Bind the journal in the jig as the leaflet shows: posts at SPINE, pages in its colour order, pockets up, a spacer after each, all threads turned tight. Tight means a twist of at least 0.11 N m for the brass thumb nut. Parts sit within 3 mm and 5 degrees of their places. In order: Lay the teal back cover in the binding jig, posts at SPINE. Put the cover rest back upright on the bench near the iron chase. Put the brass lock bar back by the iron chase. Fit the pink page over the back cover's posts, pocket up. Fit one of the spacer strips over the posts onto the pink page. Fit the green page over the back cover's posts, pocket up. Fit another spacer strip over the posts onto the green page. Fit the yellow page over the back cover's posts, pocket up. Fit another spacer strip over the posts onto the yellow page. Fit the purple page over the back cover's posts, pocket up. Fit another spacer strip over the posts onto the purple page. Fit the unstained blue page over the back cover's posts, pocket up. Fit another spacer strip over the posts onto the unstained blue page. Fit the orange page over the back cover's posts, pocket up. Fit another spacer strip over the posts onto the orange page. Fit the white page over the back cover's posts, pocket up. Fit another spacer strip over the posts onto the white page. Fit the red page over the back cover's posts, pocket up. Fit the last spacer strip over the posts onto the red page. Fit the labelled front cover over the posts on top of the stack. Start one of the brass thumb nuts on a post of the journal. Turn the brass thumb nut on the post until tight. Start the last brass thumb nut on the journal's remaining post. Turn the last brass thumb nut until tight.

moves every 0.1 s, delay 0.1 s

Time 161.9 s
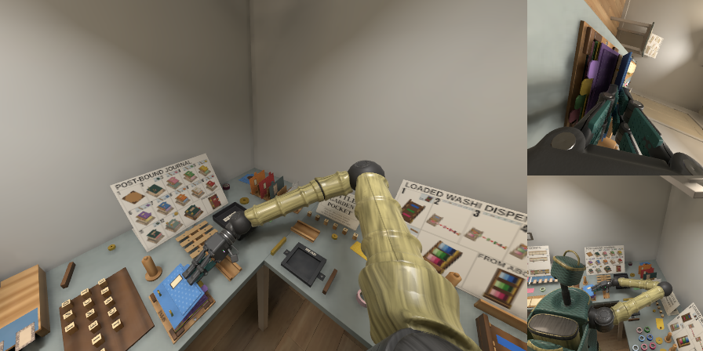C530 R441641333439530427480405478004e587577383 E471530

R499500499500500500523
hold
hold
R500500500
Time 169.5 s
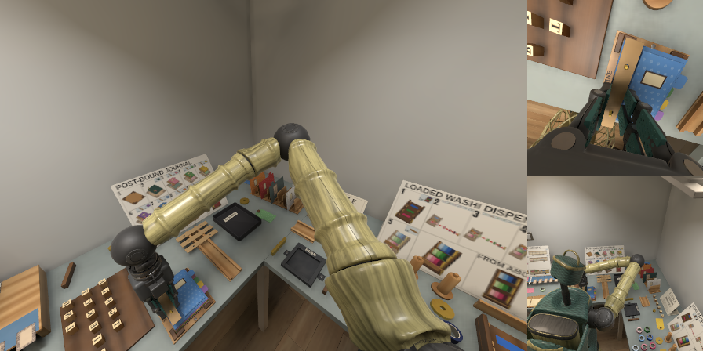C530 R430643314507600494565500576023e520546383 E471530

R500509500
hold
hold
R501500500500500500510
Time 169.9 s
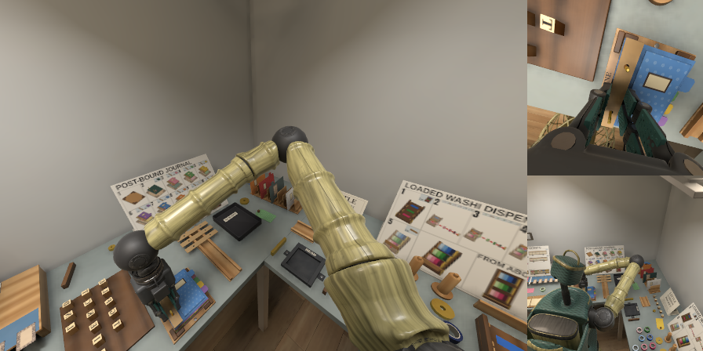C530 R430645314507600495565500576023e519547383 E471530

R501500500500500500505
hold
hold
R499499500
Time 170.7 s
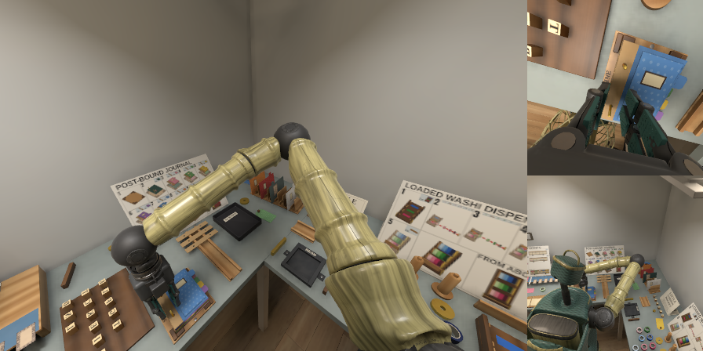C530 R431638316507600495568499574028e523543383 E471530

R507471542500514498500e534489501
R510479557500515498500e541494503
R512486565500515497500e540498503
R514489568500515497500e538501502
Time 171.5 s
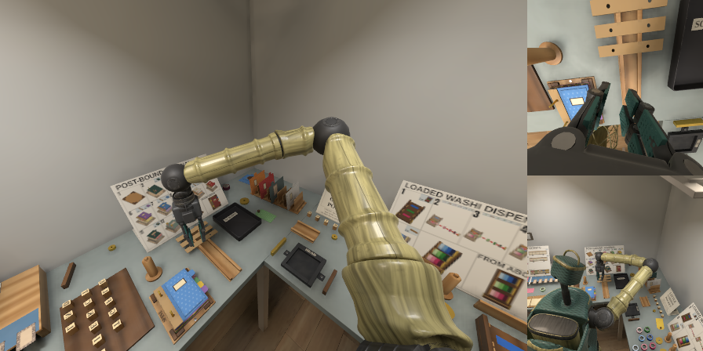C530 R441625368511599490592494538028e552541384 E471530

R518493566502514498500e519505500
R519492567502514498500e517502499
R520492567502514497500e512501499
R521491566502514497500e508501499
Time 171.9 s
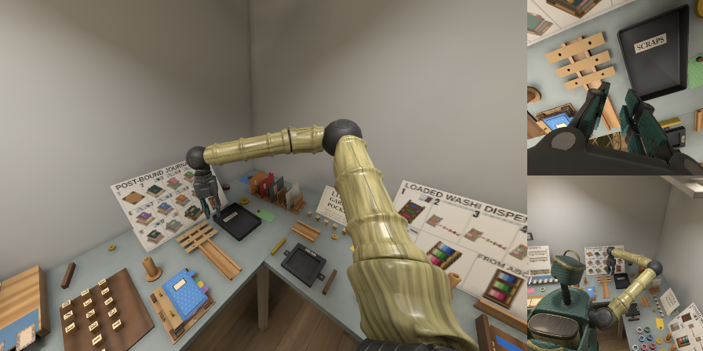C530 R450621396512599489598490518028e560543383 E471530

R521491565502513497500e505502500
R522490565503513497500e502501500
R523489565503514497500e499500500
R523489564503514497500e494500501
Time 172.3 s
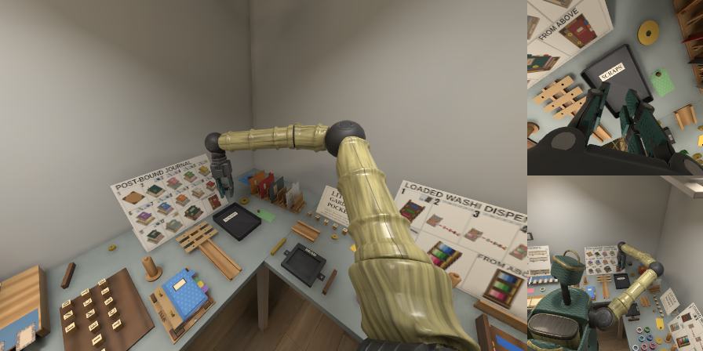C530 R459617425513598488599487497028e561543383 E471530

R524489563503514497500e492501501
R525489564503515497500e489501501
R526488563504515497500e485504503
R527488562504515497500
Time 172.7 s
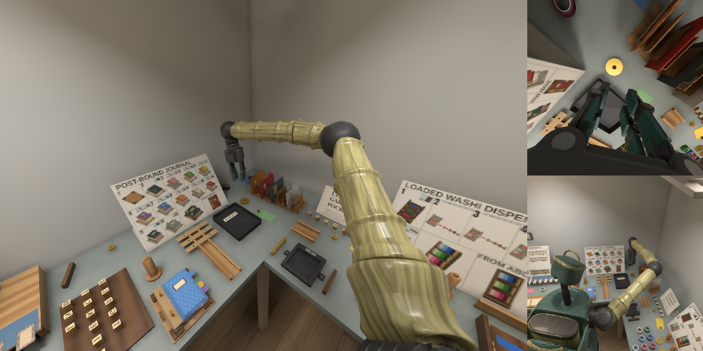C530 R470612452514598488595483475028e556545384 E471530

R529492562504516497500
R529495559504517497500
R527504549504517497500e476515504
R523513535504515497500e483518505
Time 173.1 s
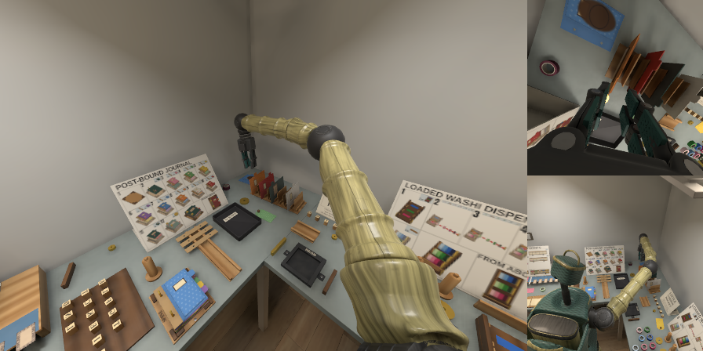C530 R483610477514598488586482452028e546549386 E471530

R515519518503510497500
R506518505502505498500
R500511499
hold
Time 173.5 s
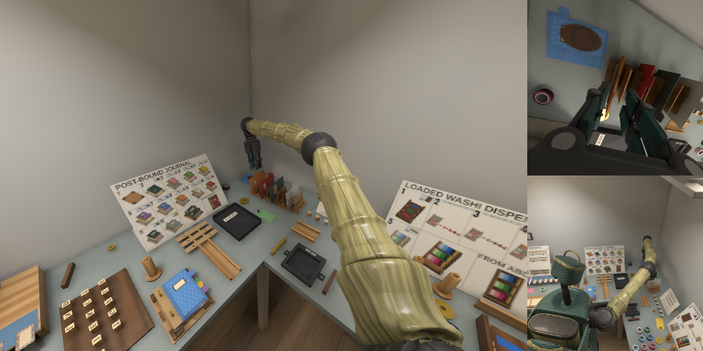C530 R487617481515598489580481443028e544553387 E471530

R499500499
hold
R500501499500500500488
R500506499
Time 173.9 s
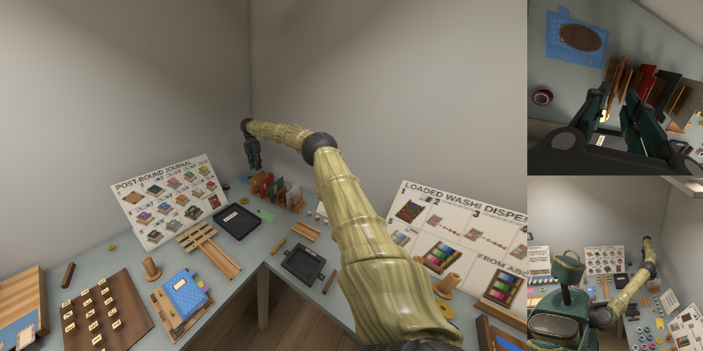C530 R487617481515598489580481443024e544553387 E471530

R501513498
R503522497
R504527496500499499500
R503524496
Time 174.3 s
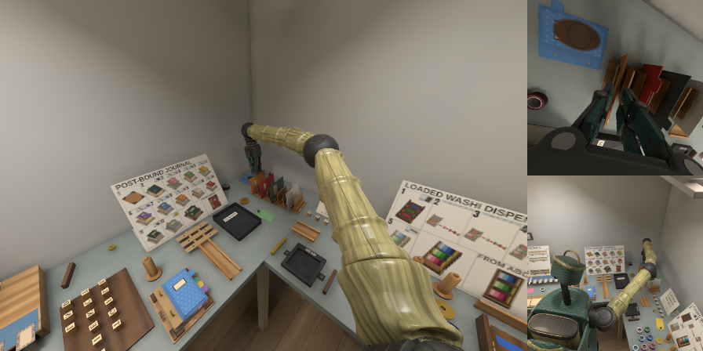C530 R488624480516598489580481443016e546555387 E471530

R501516497500500500500e507509501
R501508499
hold
hold
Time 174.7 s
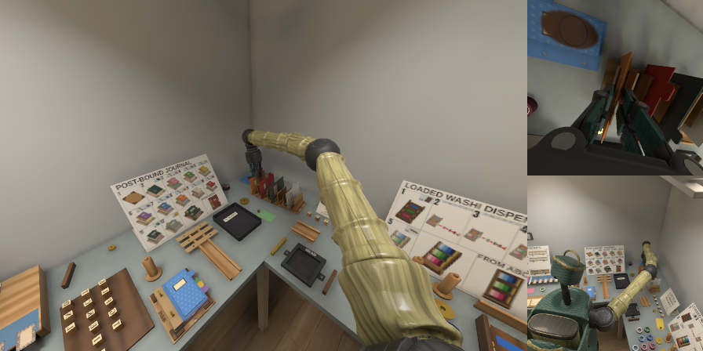C530 R489631480516598489580480444016e548559388 E471530

R499498499
hold
hold
R500499499
hold
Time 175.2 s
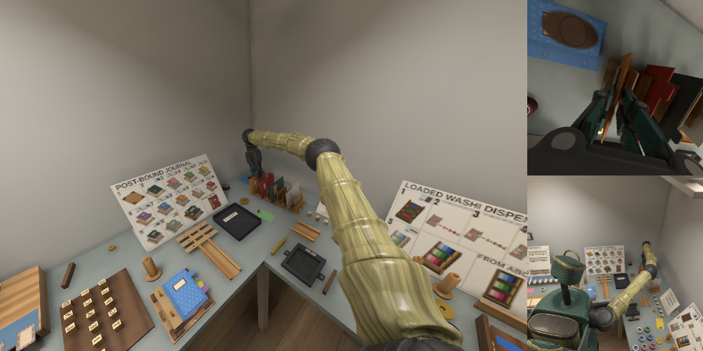C530 R489630480516598489580480444016e548559388 E471530

hold
hold
R500499499500500500483
hold
hold
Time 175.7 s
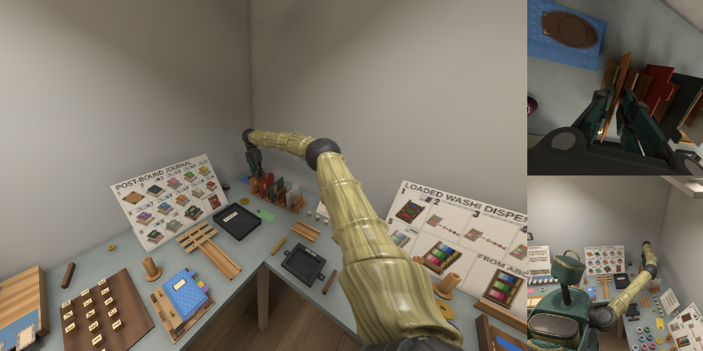C530 R489630479516598489580480444010e549558388 E471530

hold
R499500500
hold
hold
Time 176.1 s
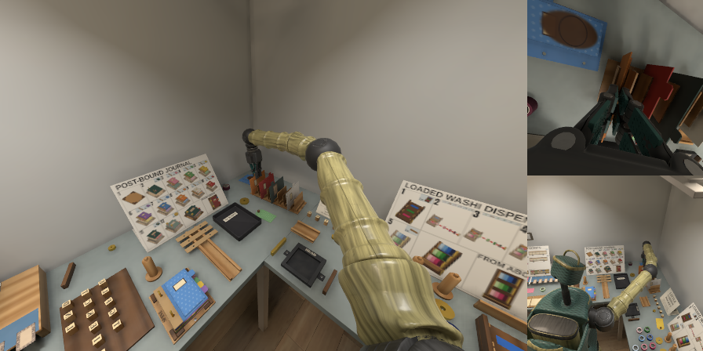C530 R489630480516598489580480444004e548559388 E471530

hold
R498491500
R497481501
R494464503
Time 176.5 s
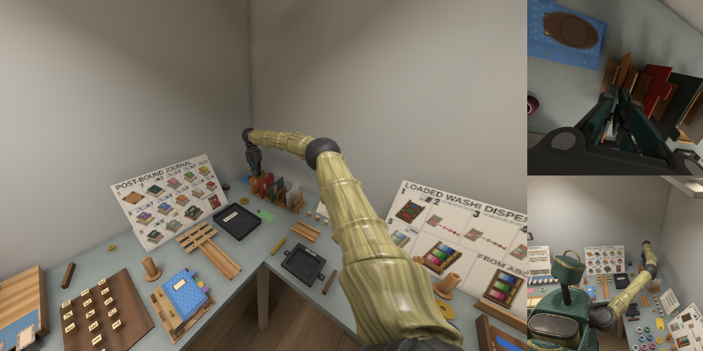C530 R488627480516598489580480444004e547557387 E471530

R492451505
R489442506e475483496
R489441504500501499500e473484495
R487450497498504499500
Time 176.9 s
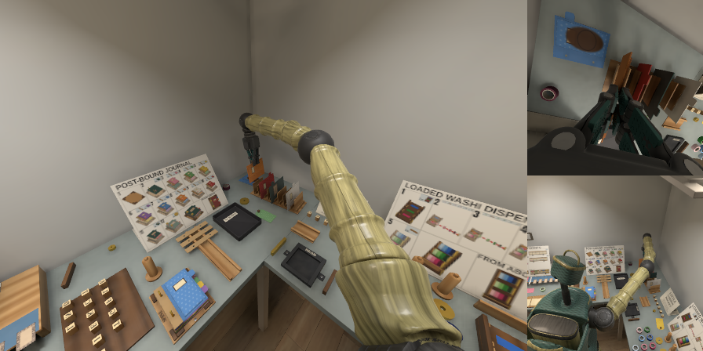C530 R485604482516598489580480443004e538549386 E471530

R485462487497508499500
R479479470496512498500
R474491455495515499500
R474500444494516500500e530489499
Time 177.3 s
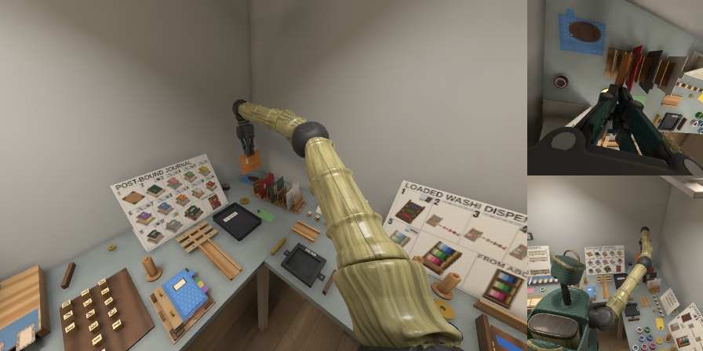C530 R477593474516597483571477434004e535544384 E471530

R474505439493516500500e533494498
R475510436492516501500e532496498
R476511436492516501500e529497498
R477511435491516502500e527500499
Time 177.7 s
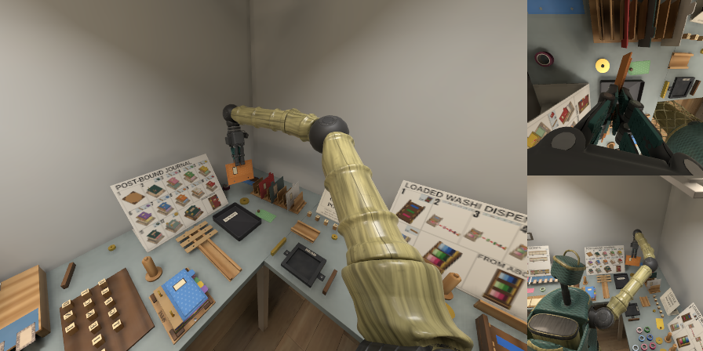C530 R466597444510595470552469420004e551539383 E471530

R479511435490516502500e525502499
R480512435489517502500e525503498
R480511435488516503500e524507499
R481510433487516503500
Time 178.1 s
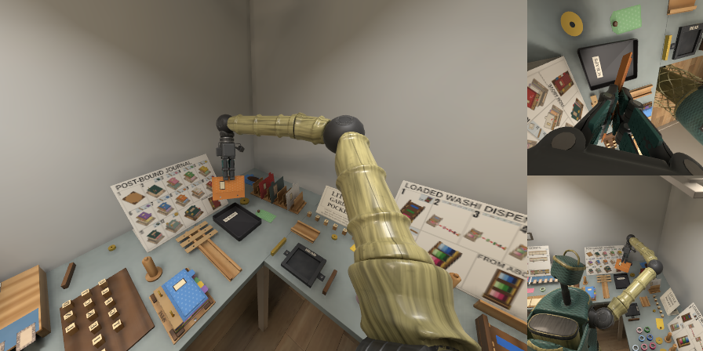C530 R457602417499590456533459415004e562540382 E471530

R483510433486516503500
R484510434485517503500
R485510433484517503500e525514499
R486510433483517503500e525518500
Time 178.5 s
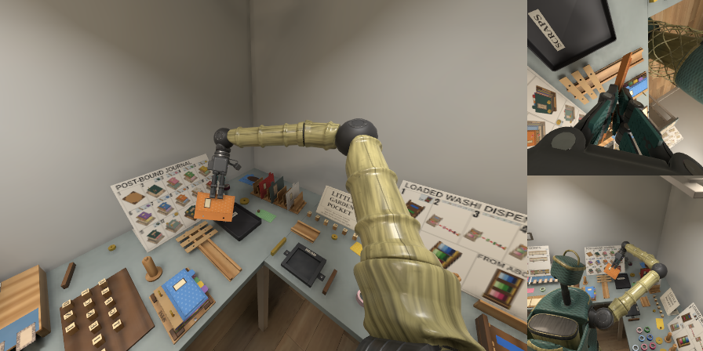C530 R450606388485580441514443419004e571543382 E471530

R487509434482518503500e525517499
R488509433480519502500e525519499
R490510432478519502500e526525499
R491512433476520502500
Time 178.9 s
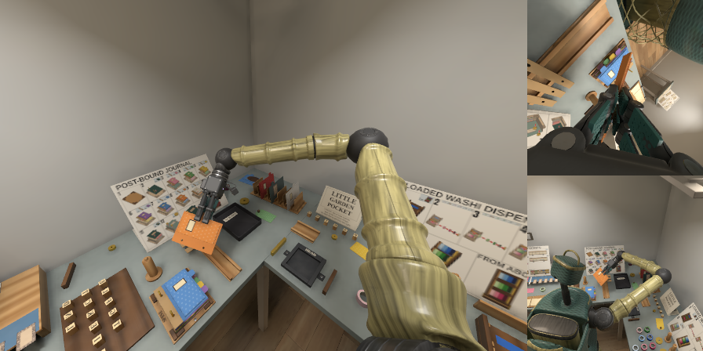C530 R445611359465561429495423436004e581551381 E471530

R493516437475522502500
R495523447475522501500
R497529460477520501500
R499528478485513501500
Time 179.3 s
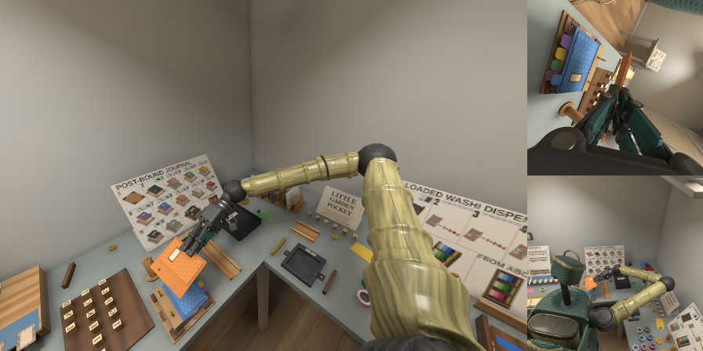C530 R442620336442535426481406470004e591565381 E471530

R500522493494506500500
R500512499
R499505499
hold
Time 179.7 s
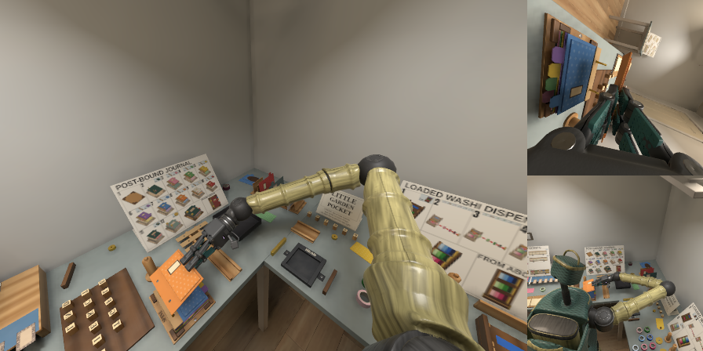C530 R442626334439531427480405476004e592570381 E471530

hold
hold
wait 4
R498508498499500500500
R496516496498500500500
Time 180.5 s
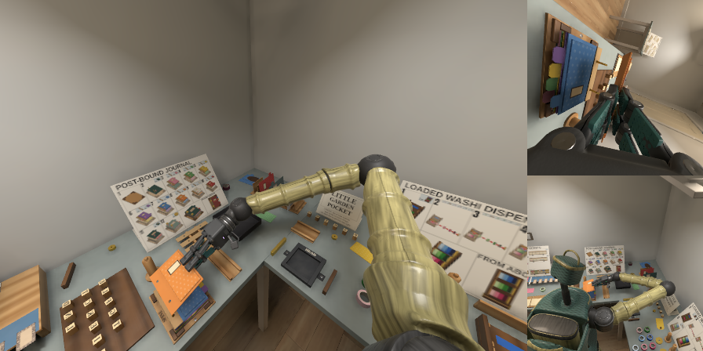C530 R442627334439531427480405476004e592571381 E471530

R496520496
R498519497e497515502
R500517498e499513501
R500515499
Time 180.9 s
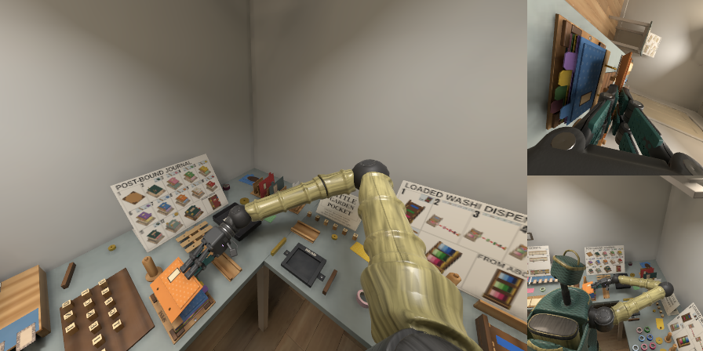C530 R441635333439530427480405478004e590577382 E471530

R500515500500500499500
R500515500
R500510499
R500504499
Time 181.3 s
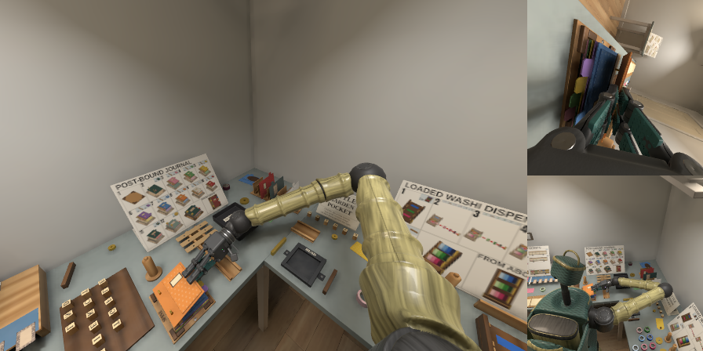C530 R441641333439530427479405478004e588579383 E471530

hold
hold
hold
R500500500500500500523
hold
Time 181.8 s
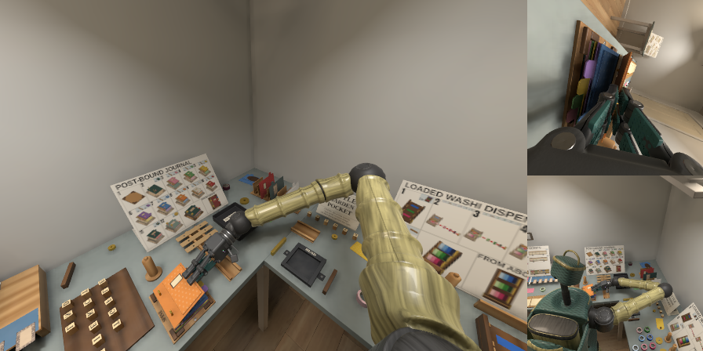C530 R441641333439530427479405478004e588579383 E471530

hold
hold
R500499501
R504499505
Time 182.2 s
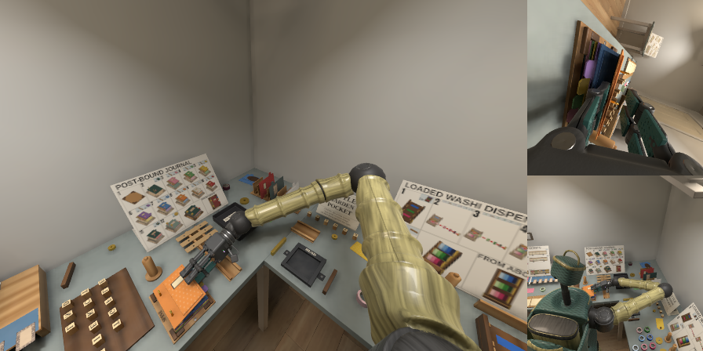C530 R441641333439530427479405478029e588579383 E471530

R509500511
R514500517501499500500
R517498521503496501500
R518491524509487502500
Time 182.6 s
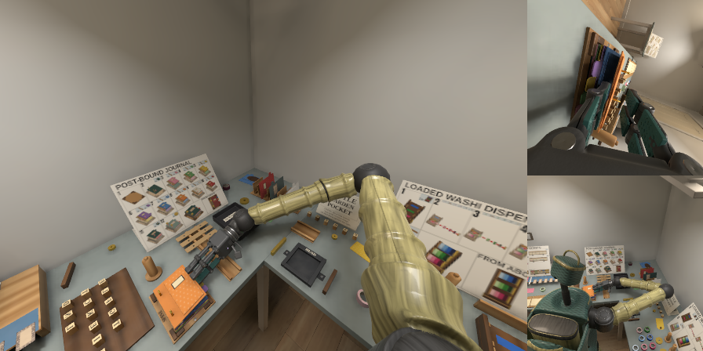C530 R446641338440531427480405477029e593578381 E471530

R516484528517477504500
R509478530523469506500e473470508
R502475530526466507500e462470510
R495476530528466508500e458466509
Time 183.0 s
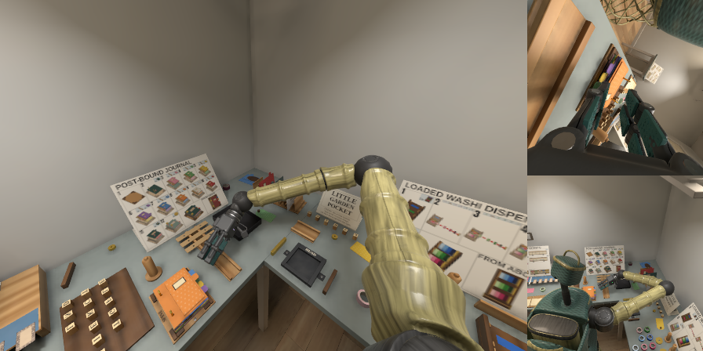C530 R452633351464547420501414449029e585567383 E471530

R488479530530467508500e456464507
R481486529533469509500e454467505
R475492529535471509500e458467502
R470500529536473508500e458468500
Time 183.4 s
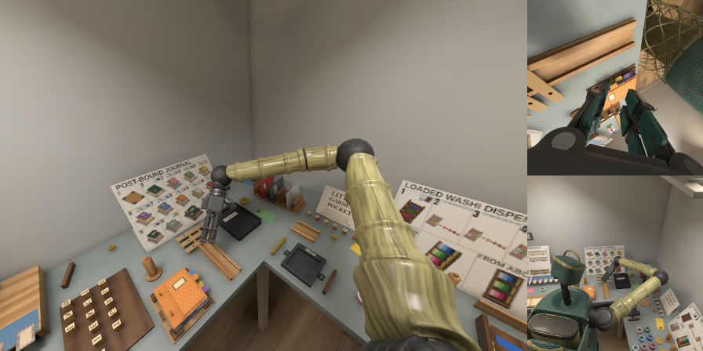C530 R447627364490577438541446426029e567553385 E471530

R467508528537475507500e460470498
R468520524536478506500e463475497
R473528518532481505500e468482497
R485527509520488504500e481493499
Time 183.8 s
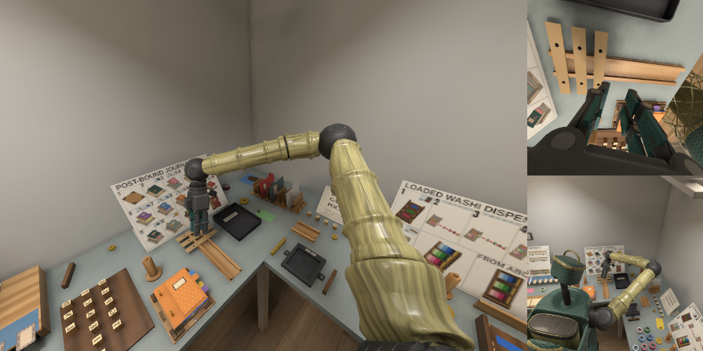C530 R434633375496598481570489429029e551544385 E471530

R494520503510495502500e491501501
R499510500e498502501
R499504499e499500500
Re500500500
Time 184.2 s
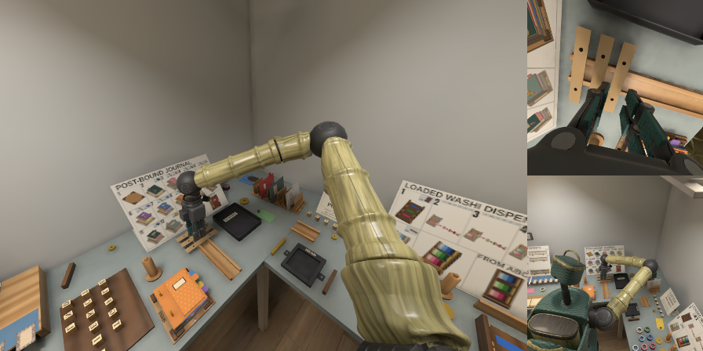C530 R431640377495600493575500434029e549544385 E471530

hold
R500501500
R500506500
R500513500
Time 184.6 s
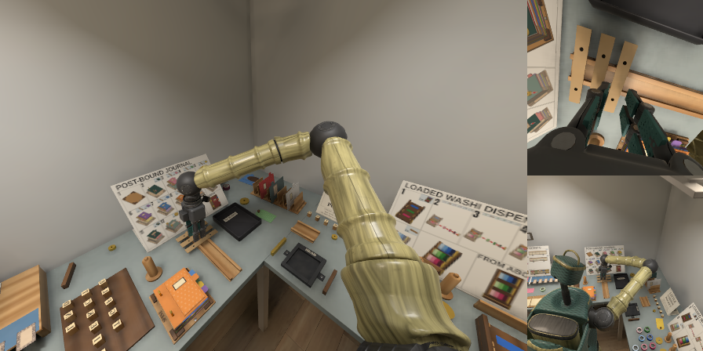C530 R431641377494600494575500434029e548545385 E471530

R501519500
R500521500
R500518499
R500514499
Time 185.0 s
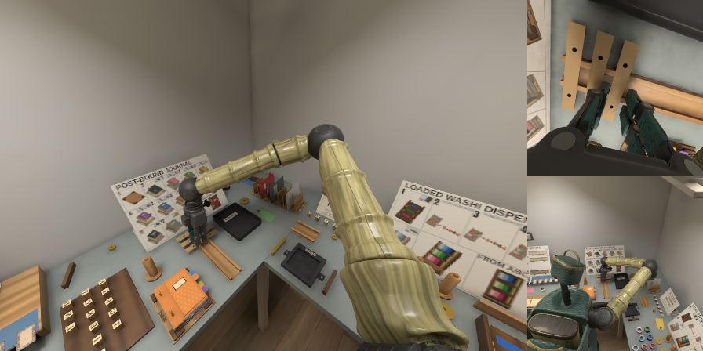C530 R431649377494600494575500434029e547548386 E471530

hold
hold
hold
R500502500500500500490
hold
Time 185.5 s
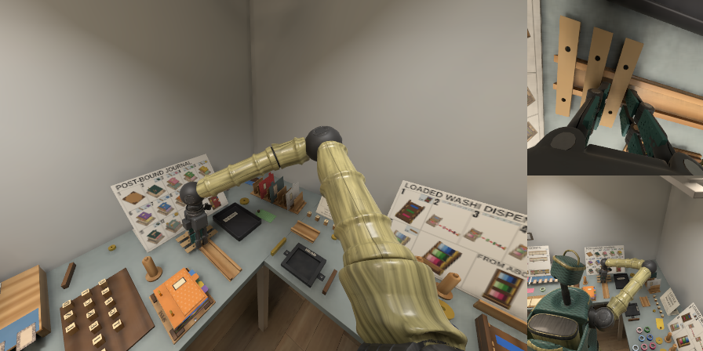C530 R432651377495600494575500434029e546548386 E471530

hold
hold
hold
hold
R499493500e503500500
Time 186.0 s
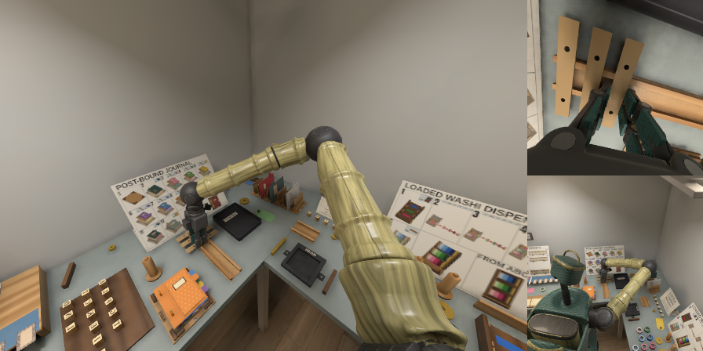C530 R432651377495600493575499434023e546548386 E471530

R499482498500497501500
R500469489499486500500
R500461477498474499500e501487496
R499463460497463498500e495490497
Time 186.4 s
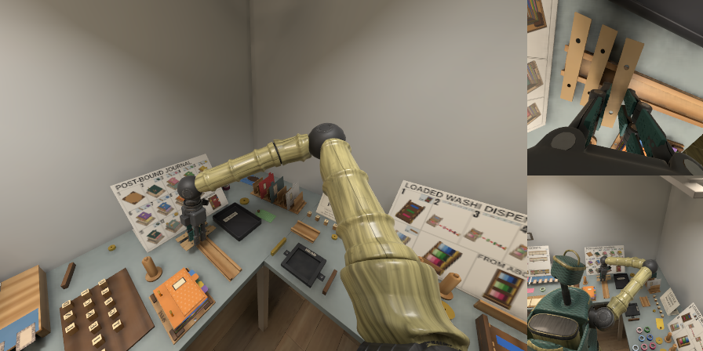C530 R432639372496600491587499450023e548544385 E471530

R500469445497456499500e491493498
R502475436497453500500e487494498
R503479433498453500500e483493498
R504483431500454501500e479494498
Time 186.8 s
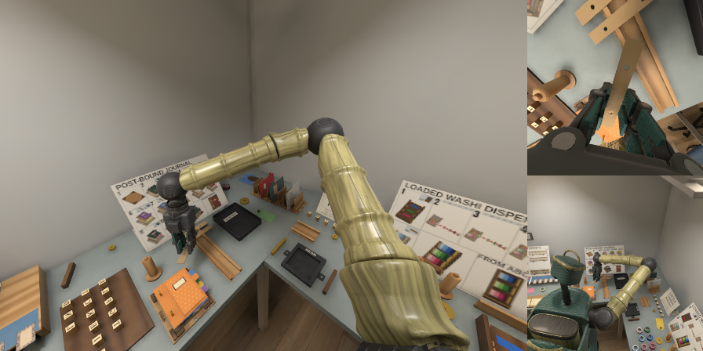C530 R432628347504599488599498515023e543540384 E471530

R504487432501455502500e477495498
R505498441501459502500e475499498
R504509454502465502500e476503499
R502517474501477501500e482509501
